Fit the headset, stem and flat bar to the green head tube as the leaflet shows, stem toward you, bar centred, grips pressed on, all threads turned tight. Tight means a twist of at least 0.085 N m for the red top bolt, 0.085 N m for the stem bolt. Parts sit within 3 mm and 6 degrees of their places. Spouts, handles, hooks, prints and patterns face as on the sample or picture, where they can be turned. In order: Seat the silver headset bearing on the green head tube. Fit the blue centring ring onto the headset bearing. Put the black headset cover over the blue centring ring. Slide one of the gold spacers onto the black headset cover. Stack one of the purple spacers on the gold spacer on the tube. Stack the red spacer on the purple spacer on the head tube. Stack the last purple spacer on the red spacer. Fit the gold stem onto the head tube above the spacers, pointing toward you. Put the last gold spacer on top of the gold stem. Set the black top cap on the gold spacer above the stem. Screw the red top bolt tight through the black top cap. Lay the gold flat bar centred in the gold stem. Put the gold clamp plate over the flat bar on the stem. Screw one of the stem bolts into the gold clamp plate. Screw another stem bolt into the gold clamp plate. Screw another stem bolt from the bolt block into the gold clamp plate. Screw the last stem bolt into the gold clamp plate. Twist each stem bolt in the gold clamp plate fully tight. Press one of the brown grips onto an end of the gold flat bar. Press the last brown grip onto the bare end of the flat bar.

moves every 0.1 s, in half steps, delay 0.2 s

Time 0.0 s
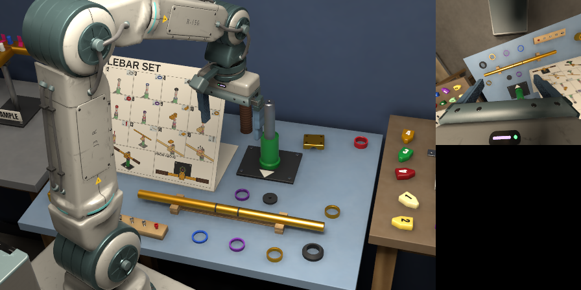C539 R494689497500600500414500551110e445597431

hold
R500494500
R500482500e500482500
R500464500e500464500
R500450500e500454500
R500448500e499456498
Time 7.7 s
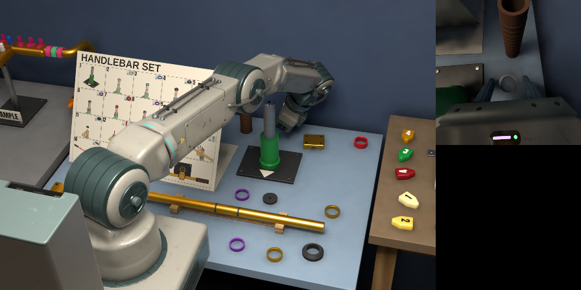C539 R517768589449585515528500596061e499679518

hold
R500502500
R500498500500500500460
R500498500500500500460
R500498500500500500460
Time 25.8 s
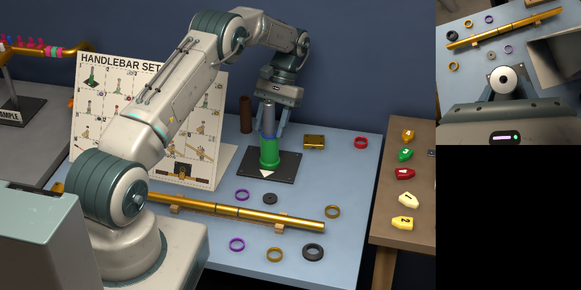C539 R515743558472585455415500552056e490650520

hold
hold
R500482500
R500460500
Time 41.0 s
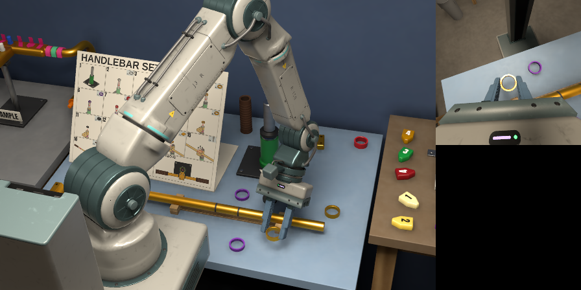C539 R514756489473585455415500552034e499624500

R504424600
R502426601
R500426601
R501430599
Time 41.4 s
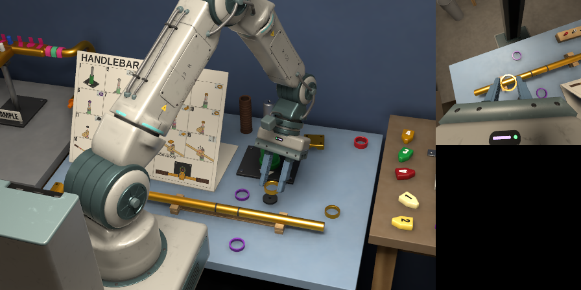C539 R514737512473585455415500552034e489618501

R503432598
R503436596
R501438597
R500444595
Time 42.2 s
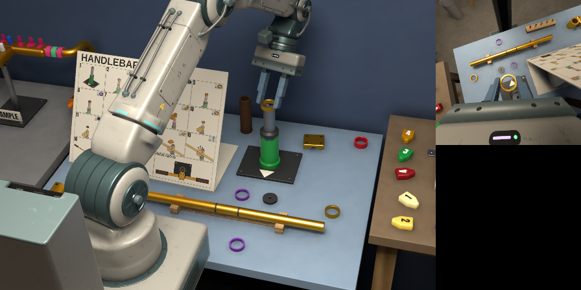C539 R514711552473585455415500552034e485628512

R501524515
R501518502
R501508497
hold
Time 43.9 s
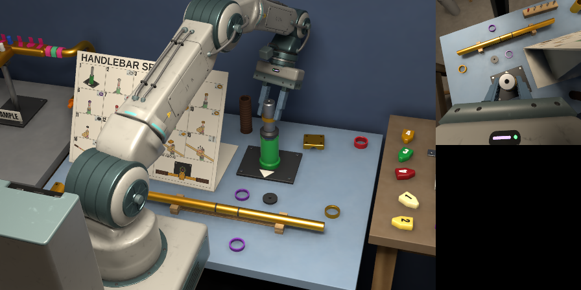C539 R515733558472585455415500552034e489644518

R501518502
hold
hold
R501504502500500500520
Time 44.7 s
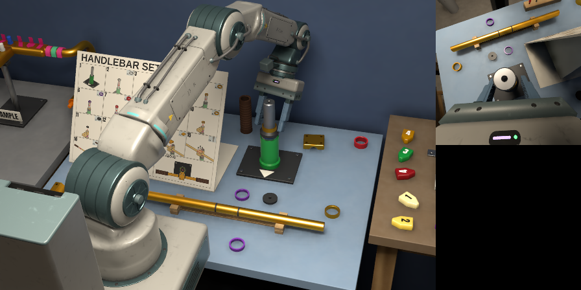C539 R515738559472585455415500552054e489647519

hold
R499482498
R499460498
R500430500
R500414500
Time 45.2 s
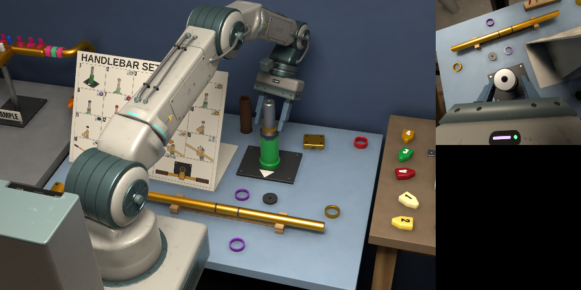C539 R515736559472585455415500552054e489644519

R498416494
R495432485
R487464460
R478494434
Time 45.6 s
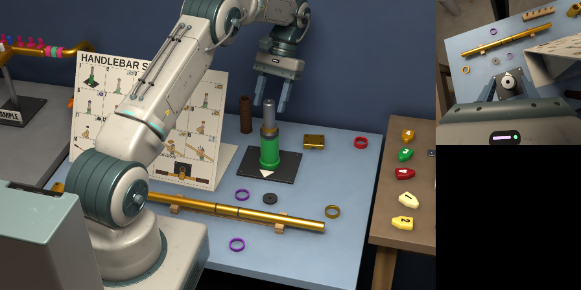C539 R515721558473585455415500552054e487637516

R469524409
R466540398
R464554392
R466558393
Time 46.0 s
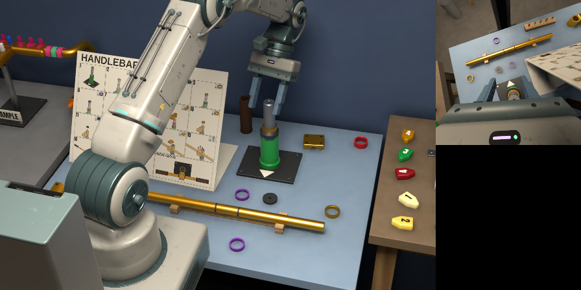C539 R511719546473585455415500552054e484623510

R467562395
R468562399
R468562403
R469560409
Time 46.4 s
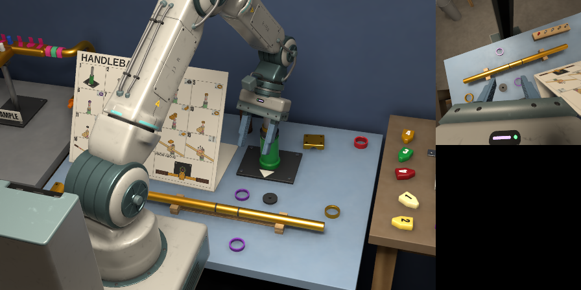C539 R504731524473585455415500552054e483615503

R471560415
R473560420
R476560428
R479558437
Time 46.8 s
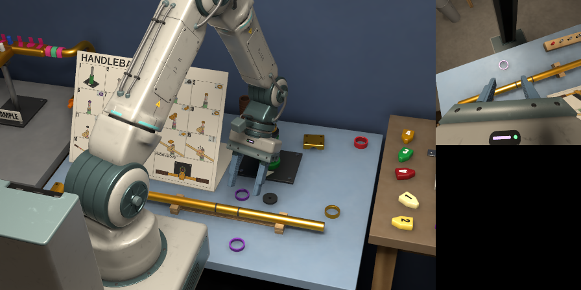C539 R497745503473585455415500552054e486616502

R484554453
R490546470
R495528485
hold
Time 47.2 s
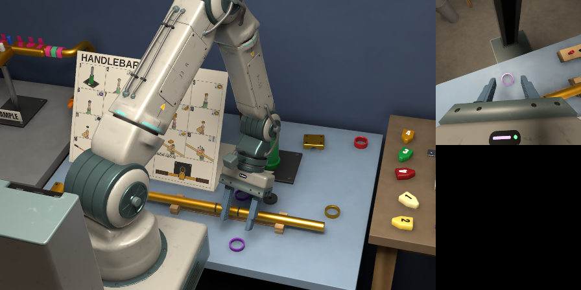C539 R492757491473585455415500552054e490622505

hold
hold
hold
R502514499
R501528496
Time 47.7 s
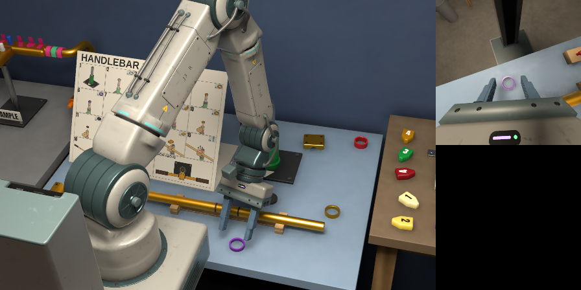C539 R492759490473585455415500552054e491623505

R501536496
R499536498
R499530498
R500520500
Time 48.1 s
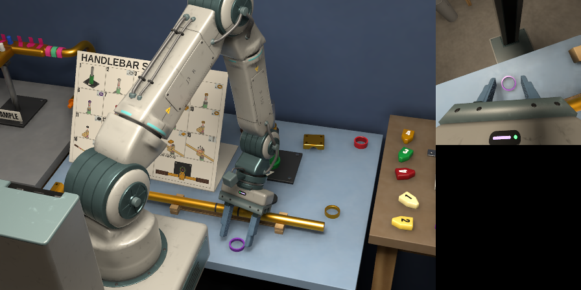C539 R492766489473585455415500552054e493629507

R500510500
hold
R500504500500500500500
hold
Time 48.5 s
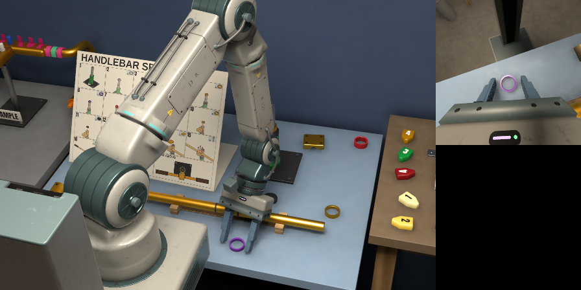C539 R492768489472585455415500552054e494631508

hold
R500502500
R500498500499500498460
R500498500499500498460
R500498500500500500461
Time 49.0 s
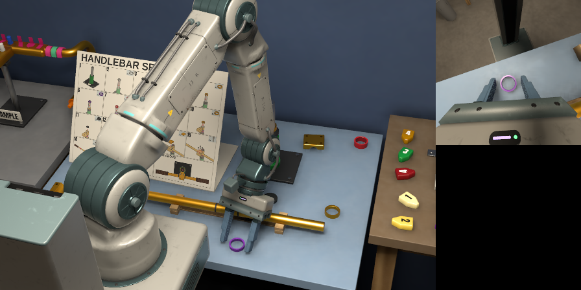C539 R492768489472585455415500552053e494631508

hold
hold
R500500500
hold
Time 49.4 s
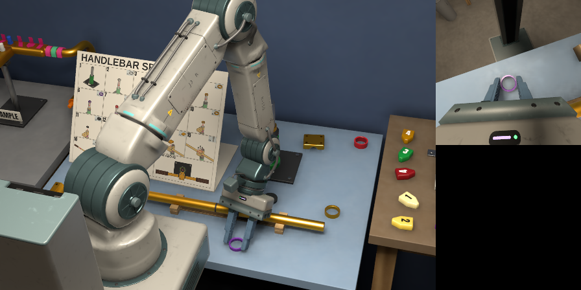C539 R492768489472585455415500552035e494631508

hold
R503480508
R507458521500498500500
R514436542500496500500
R520426561500492500500
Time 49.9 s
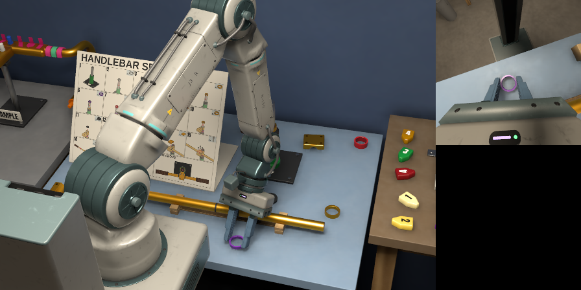C539 R493765490472585455415500552035e494630508

R525420576500492500500
R525418582500492500500
R527420588500490500500
R530422589498490501500
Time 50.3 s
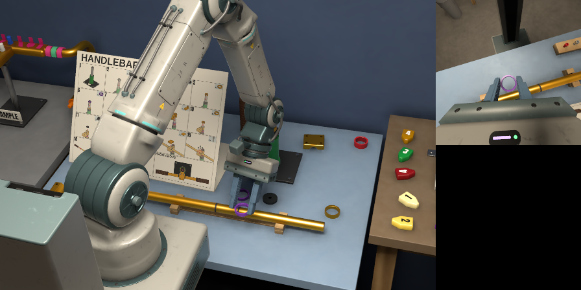C539 R497750503475585454412500548035e487620505

R531424591498490501500
R531426591500490500500
R528428590500490500500
R528432590500490500500
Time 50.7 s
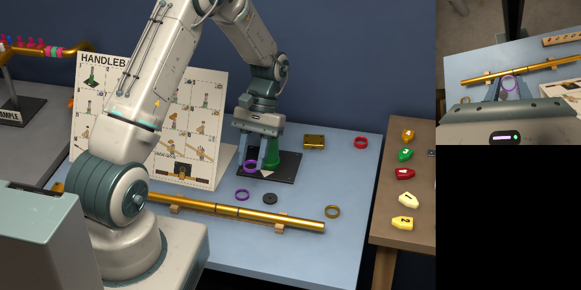C539 R504731524479585452409500541035e482616505

R530436589500490500500
R531438587500490500500
R529444585500492500500
R525452582500492500500
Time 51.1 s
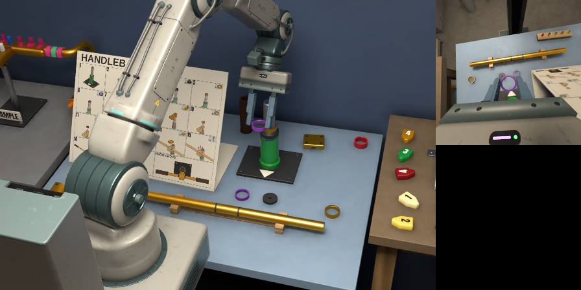C539 R509719540482585450406500535035e481618507

R521472569500492500500
R517492551500494500500
R512512530
R506524513500498500500
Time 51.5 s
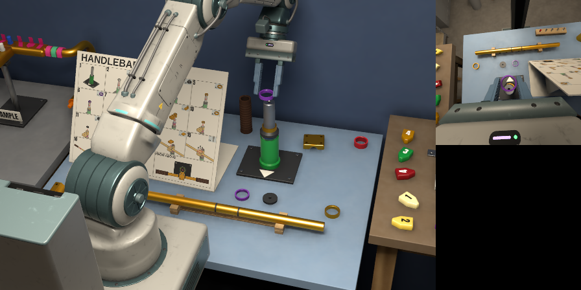C539 R514711557485585449404500529035e482629515

R501520502
hold
hold
hold
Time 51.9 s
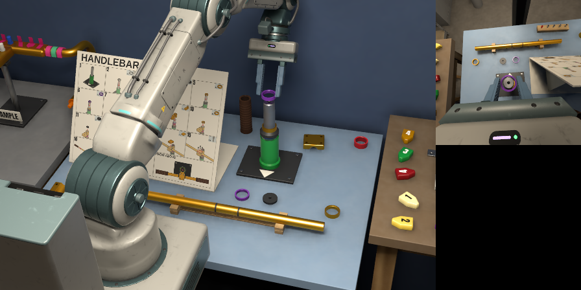C539 R515714558485585449404500528035e483633516

R500512500
R499524498
R501536497
R502540499
R501552502
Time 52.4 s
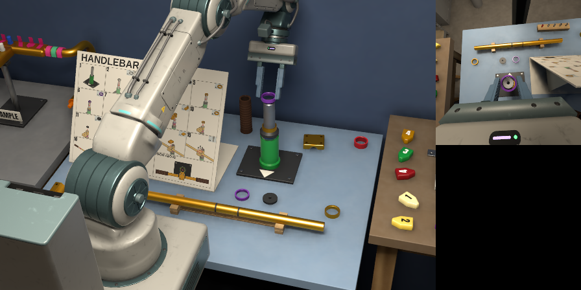C539 R515716558485585449404500528035e483634517

R501564502
R500562500
R500552500
R500536500
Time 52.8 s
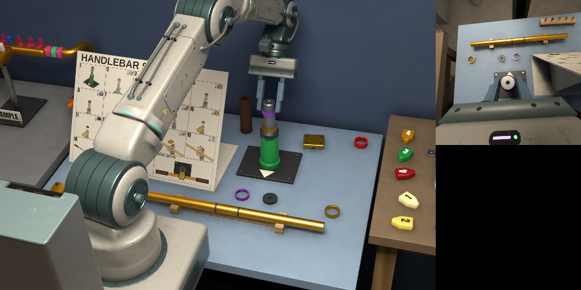C539 R515727558485585449404500528035e485639519

R500524500
hold
R500504500
hold
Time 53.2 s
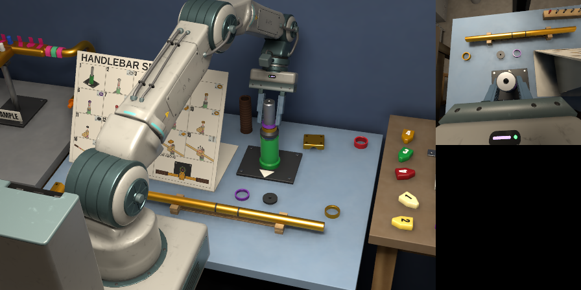C539 R515735558485585449404500528035e485644520

hold
R500504500500500500519
hold
hold
hold
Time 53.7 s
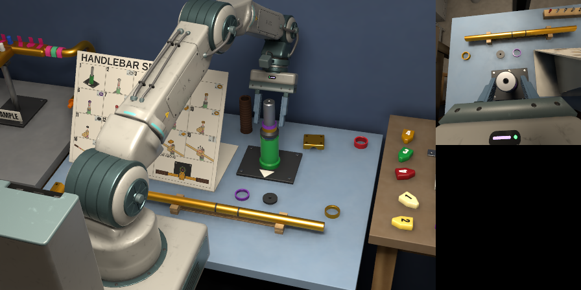C539 R515736558485585449404500528054e485644520

R500498500
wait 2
R500482500
R500460500
R500432500
R501414497500498500500
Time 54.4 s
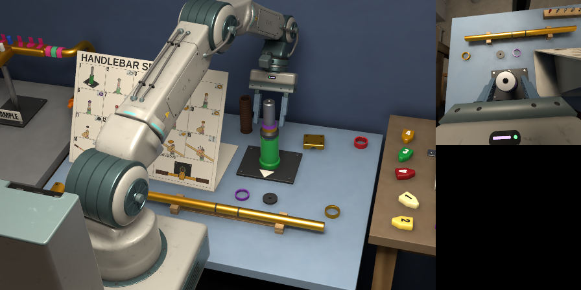C539 R515733558485585449404500528054e485642520

R513412494500490500500
R527424487500478500500
R552448478500460500500
R571474474498442501500
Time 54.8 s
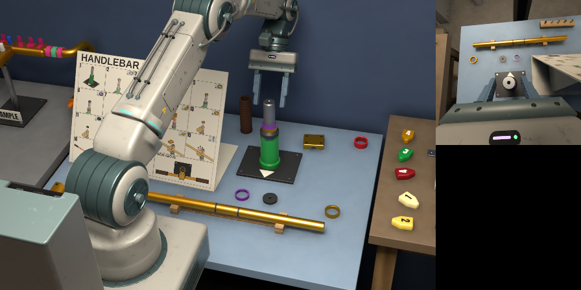C539 R516719558487585449403500525054e484634517

R581498477498432501500
R580516488499430498500
R578532501499430498500
R576542512500430500500
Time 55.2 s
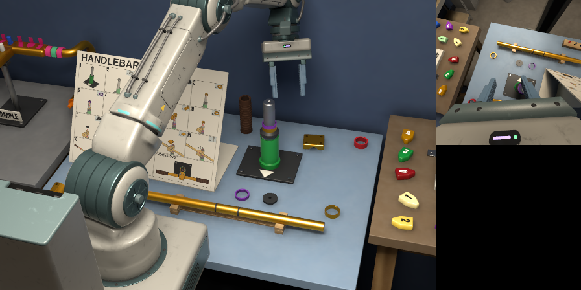C539 R529712553505585447401499489054e484629514

R575550523500428500500
R573554528499428498500
R568562534499430498500
R568566540500430500500
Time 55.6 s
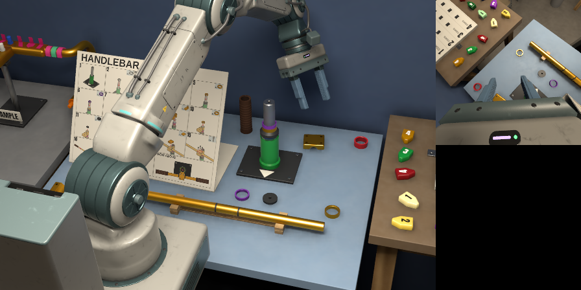C539 R547721556533585459422499437054e487631513

R569568542502428499500
R567570543502428499500
R563574544500430500500
R560578545500432500503
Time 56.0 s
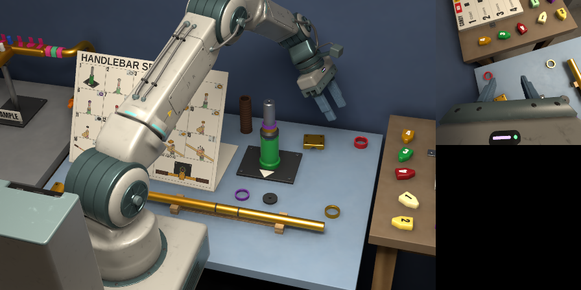C539 R560733563548585476457499410054e491636513

R556578540502438499500
R547576533503446501500
R534566525503460501500
R520556516502476499503
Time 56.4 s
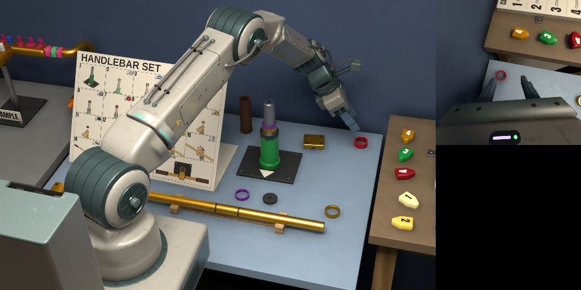C539 R573750572553585503508499400054e502650511

R508532510502490499500
R501512504
hold
hold
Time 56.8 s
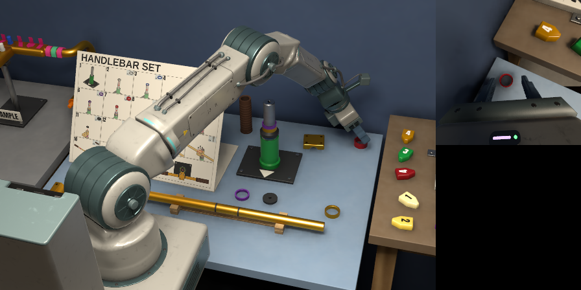C539 R577759575552585512523500403057e505657511

hold
hold
R506510506
R510522511
R508536512
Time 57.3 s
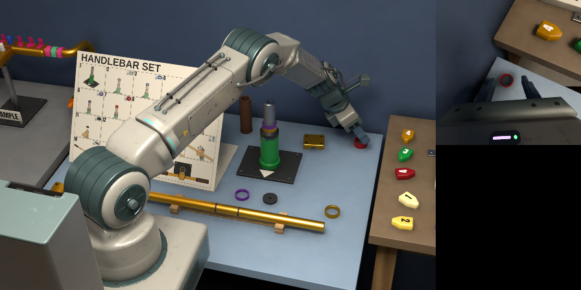C539 R577759575552585512523500403057e505657511

R504540507
R501534502
R501522502
R501510502
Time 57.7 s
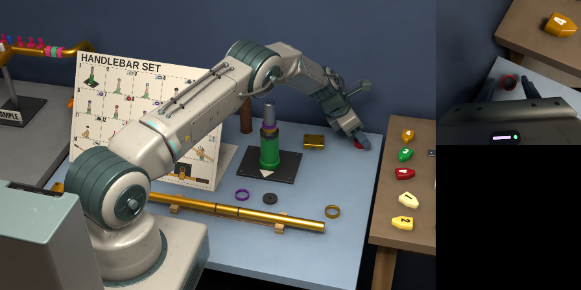C539 R578767577551585512523500403057e506666512

R500504500500498500500
hold
hold
R499500498
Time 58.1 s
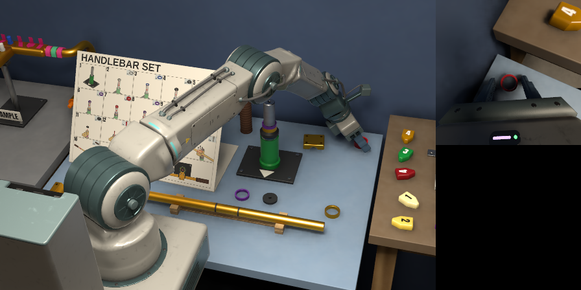C539 R579768577552585512523500403057e506668512

R499498498500500500460
R499498498500500500460
R500498500500500500460
R500498500500500500490
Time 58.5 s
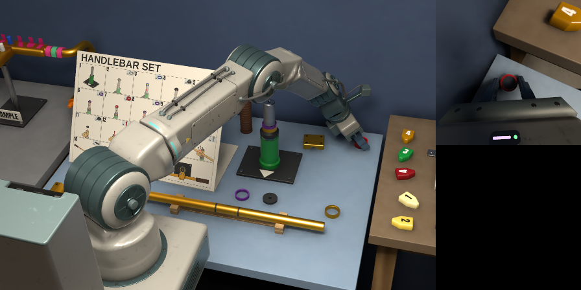C539 R578768577551585513524500403035e506667512

R500500500500500500490
R500500500500500500490
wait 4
R499474498500502500500
R495444497500506500500
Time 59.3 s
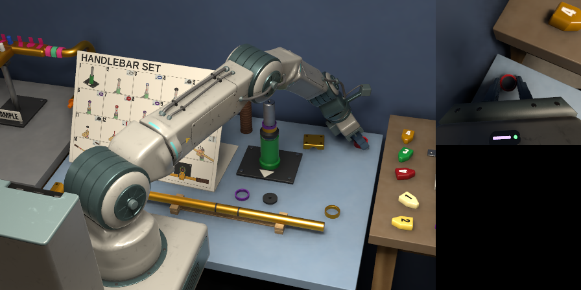C539 R578768577551585513524500403035e506667512

R483412493500516500500
R466396488500530500500
R448388484500544500500
R434392478500558500500
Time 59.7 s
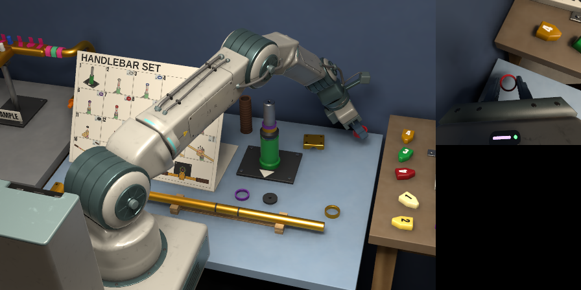C539 R576756576552585509516500401035e504658511

R423404473498568501500e449440513
R416416471498572501500
R414428470498574501500
R412436470500574500500
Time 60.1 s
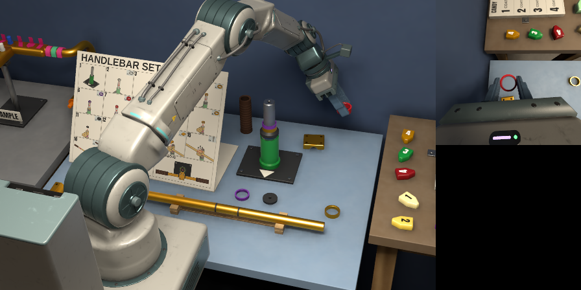C539 R561733571550585484469501405035e492639514

R411442473501574502500
R411446473501574502500
R409450474498574501500
R407452474498574501500
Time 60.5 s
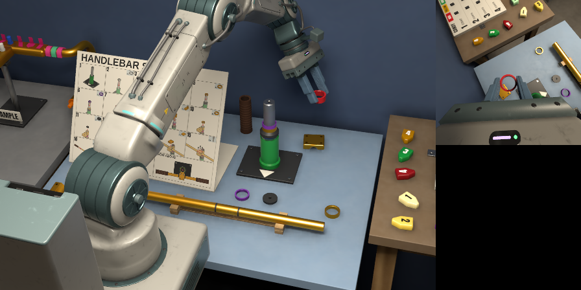C539 R545721566538585464430501428035e486635516

R406458477499574503500
R410464477501572502500
R422478482500562500500
R439496487498550501500
